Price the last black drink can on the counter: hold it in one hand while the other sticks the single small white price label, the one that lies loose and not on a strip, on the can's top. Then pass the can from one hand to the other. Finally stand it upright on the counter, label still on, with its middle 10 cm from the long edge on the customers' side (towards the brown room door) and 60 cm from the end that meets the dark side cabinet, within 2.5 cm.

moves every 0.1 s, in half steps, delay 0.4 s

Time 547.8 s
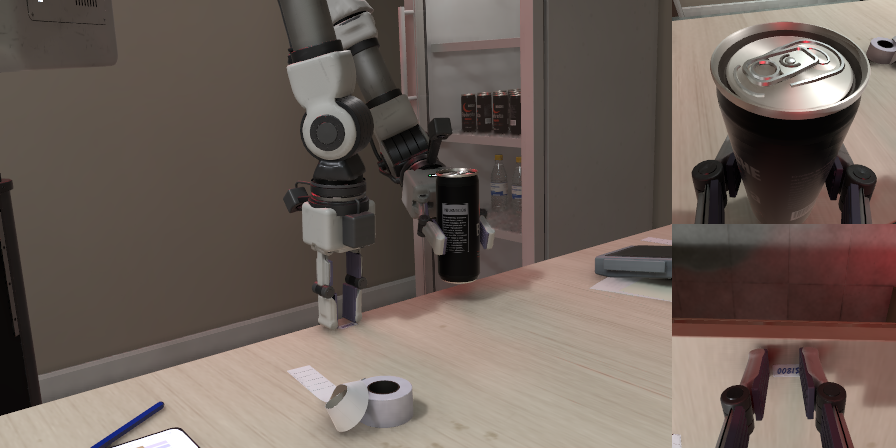C512 R497570463495600505580501559023e474441464 L536554476520538410402500479050e490465544

R498498501503508501477
R501498502504518500500
R501496502509534500500
R502494504512548503500
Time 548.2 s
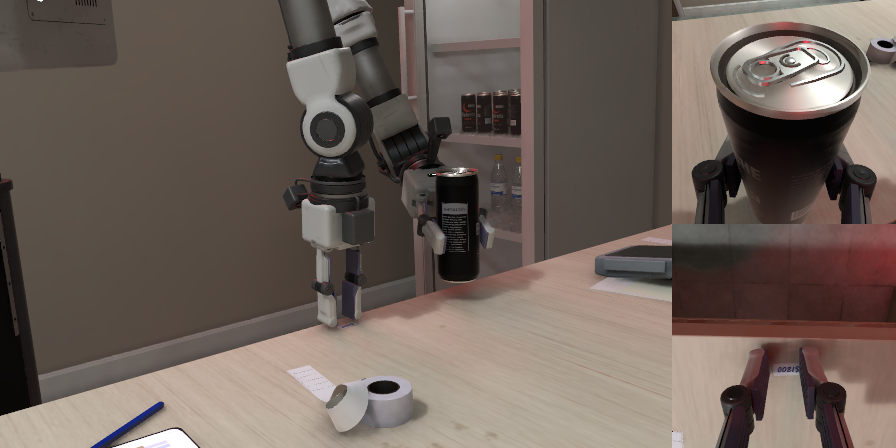C512 R497570463495600505580501559023e474440464 L536554477520538410402500479050e489464545

R504490503515558504500
R505490502518564505500
R505490502519568502500
R504492503519568502500
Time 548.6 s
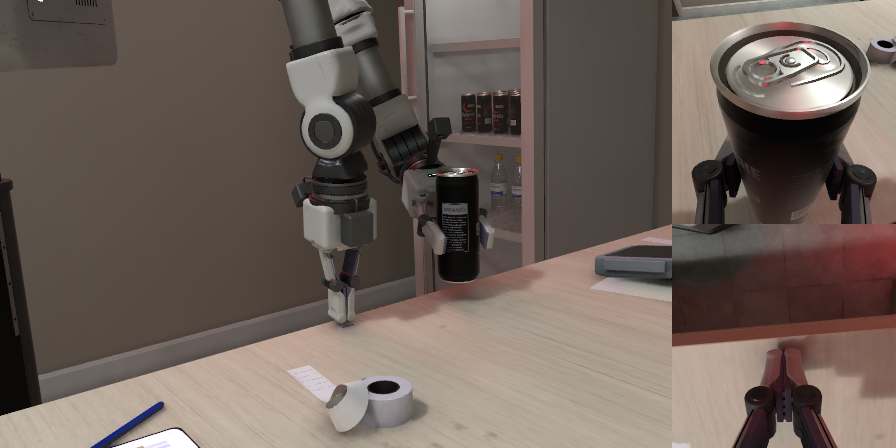C512 R497569463496599510589499546000e474440462 L536554476520538410402500479050e489464545

R504494503514566502500
R501498502512564501500
R500502500506562499500
R499504498504560498500
